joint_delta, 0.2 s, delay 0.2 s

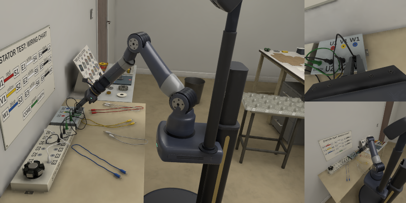R joints 32 54 82 76 28 -106, 634 -235 61, 70 11 -71, 15 -99 0, 11. Torso joints 508. Base. Camera 274 1225 794, -4 -91 -42, -100 1 7

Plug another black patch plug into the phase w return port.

R500499499495501505513 B500500500
